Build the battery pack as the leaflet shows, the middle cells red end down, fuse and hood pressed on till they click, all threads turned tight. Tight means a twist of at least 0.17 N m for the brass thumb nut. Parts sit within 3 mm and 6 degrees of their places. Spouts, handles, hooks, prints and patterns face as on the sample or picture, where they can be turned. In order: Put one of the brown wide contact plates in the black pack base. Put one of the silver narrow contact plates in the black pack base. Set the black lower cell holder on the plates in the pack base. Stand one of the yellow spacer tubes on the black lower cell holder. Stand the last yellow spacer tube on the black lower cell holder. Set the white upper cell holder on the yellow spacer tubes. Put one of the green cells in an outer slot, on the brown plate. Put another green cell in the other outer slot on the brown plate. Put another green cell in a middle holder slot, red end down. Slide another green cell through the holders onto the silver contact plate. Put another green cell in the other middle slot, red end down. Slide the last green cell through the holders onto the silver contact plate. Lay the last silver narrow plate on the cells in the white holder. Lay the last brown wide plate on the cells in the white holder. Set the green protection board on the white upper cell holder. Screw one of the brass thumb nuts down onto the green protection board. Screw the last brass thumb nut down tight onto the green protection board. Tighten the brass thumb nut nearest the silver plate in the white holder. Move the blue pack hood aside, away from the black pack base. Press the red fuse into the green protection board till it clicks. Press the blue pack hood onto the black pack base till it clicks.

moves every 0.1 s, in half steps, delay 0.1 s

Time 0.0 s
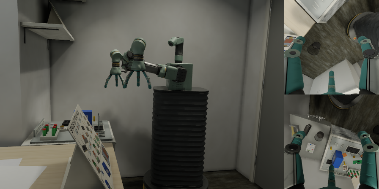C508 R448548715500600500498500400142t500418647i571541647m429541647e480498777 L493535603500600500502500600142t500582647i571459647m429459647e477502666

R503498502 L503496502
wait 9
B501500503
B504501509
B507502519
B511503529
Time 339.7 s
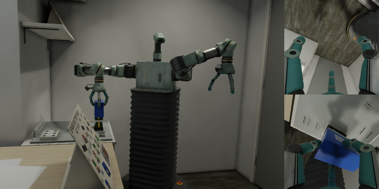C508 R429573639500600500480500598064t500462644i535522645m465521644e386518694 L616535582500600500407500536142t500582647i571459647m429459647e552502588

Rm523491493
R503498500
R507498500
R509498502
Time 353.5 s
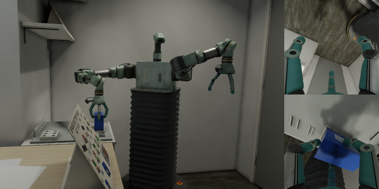C508 R429594638500600501480499598070t500459646i538522646m462523646e386529694 L616535582500600500407500536142t500582647i571459647m429459647e551502588

Ri504502500m496501500
Rt500496500
Rt500498500
R500492503
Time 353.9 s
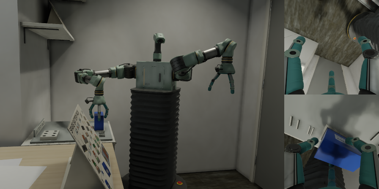C508 R429594638500600501480499598081t500452647i542525647m458524647e386529694 L616535582500600500407500536142t500582647i571459647m429459647e551502588

R500476503m499500500
R500458503
R502448504
R502450504t500505500i496497500m505498500
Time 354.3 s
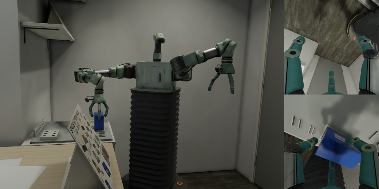C508 R429590639500600501480499598082t500451647i542525647m458524646e386528694 L616535582500600500407500536142t500582647i571459647m429459647e551502588

R500466507t500511493i490493492m511494492
R498480509t500512490i490494491m510494491
R498492513t500512488i489494488m511493488
R498496513t500510494i497498499m502499499
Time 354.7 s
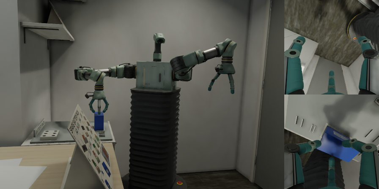C508 R428585639500600501480499598058t500463639i532519639m468518639e386525695 L616535582500600500407500536142t500582647i571459647m429459647e551502588

R499498514t500509499i490494498m510494498
R499500514t500495504i497498497m502499497
R499502514t500499498i499500495m501500495
R498502513t500498496i501501497m499501497
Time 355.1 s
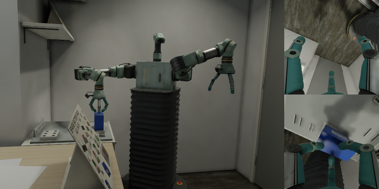C508 R428585642500600501480499598044t500467637i525515634m475515634e385525697 L616535582500600500407500536142t500582647i571459647m429459647e551502588

R498504513t500503496i499500499m501500499
R498504513t500503499
R499506514t500508497i488493494m512493494
R499506514t500518490i477486484m523486484
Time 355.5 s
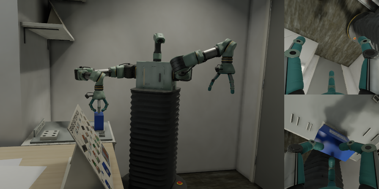C508 R428586643500600501480499598037t500472632i522513632m478513632e385525699 L616535582500600500407500536142t500582647i571459647m429459647e551502588

R499510514t500499500i502501501m498501501
R498510513
R500512510
R500512507
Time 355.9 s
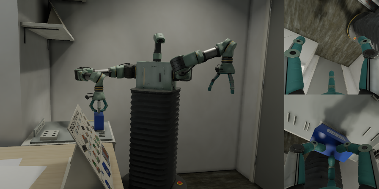C508 R427588645500600501480499598033t500473632i520512631m479512631e385526701 L616535582500600500407500536142t500582647i571459647m429459647e551502588

R502514504
R502516501
R502518501
R502522501i501500501
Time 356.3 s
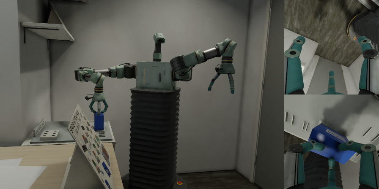C508 R427590646500600500480500598040t500472632i524514632m476514632e385527701 L616535582500600500407500536142t500582647i571459647m429459647e551502588

R502526501500500500500t500500501
R500528503t500500502i501500502m499500502
R500528503t500501502i500499502m500499502
Rt500505499i495496499m505496499
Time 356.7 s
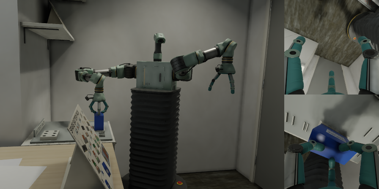C508 R427590645500600499481501598040t500472631i524515630m476515630e385527701 L616535582500600500407500536142t500582647i571459647m429459647e551502588

Rt500509498i489493496m511493496
Rt500512496i485491493m514491493
Rt500508499i490493496m510493496
R498516509503500500500t500500503i499499502m501499502
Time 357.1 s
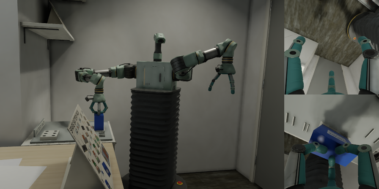C508 R427592644500600499480501598016t500481626i513508625m487508625e385528701 L616536582500600501407500536142t500582647i571459647m429459647e551502588

R499504512t500495505i506503505m494503505
R499488512t500494506i508505506m492505506
R500472510t500494506i509505506m491505506
R501458506t500495504i507504504m493504504
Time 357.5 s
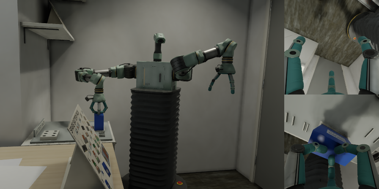C508 R427591645500600499480501598022t500479629i515509628m484509628e385528701 L616535582500600500407500536142t500582647i571459647m429459647e552502588

R500442503t500496504i505503504m495503504
R502430501t500492508i509505508m492505508
R503422502t500488510i513508511m487508511
R502420501t500487508i513508509m487508509
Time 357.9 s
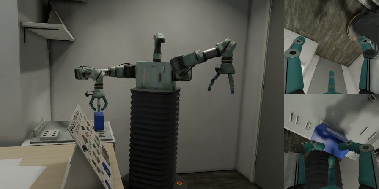C508 R427582646500600500480500598042t500470637i525514636m475514636e384524702 L615535582500600500407500536142t500582647i571459647m429459647e551502588

R502426501
R502438501m496502502
R502454501t500498501
R502470501
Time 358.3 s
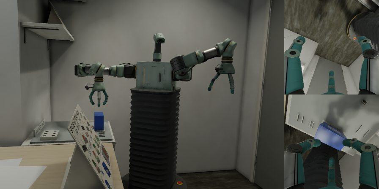C508 R427572646500600500480500598065t500460644i535520643m464521643e384519701 L616535582500600500407500536142t500582647i571459647m429459647e551502588

hold
R502492501
hold
hold
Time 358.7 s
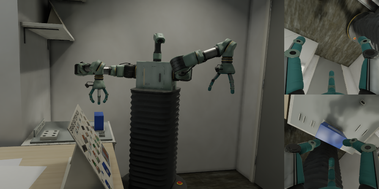C508 R427569646500600500480500598066t500459644i536521643m464521643e384517701 L616535582500600500407500536142t500582647i571459647m429459647e551502588

hold
hold
hold
hold
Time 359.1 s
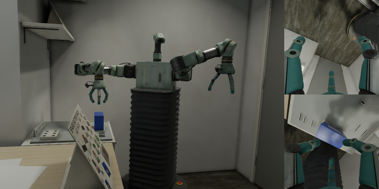C508 R427569645500600500480500598066t500459644i536521643m464521643e384517701 L616535582500600500407500536142t500582647i571459647m429459647e551502588

hold
hold
hold
hold
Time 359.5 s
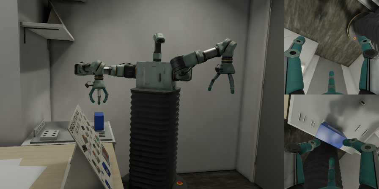C508 R427569645500600500480500598066t500459644i536521643m464521643e384517701 L616535582500600500407500536142t500582647i571459647m429459647e551502588

done
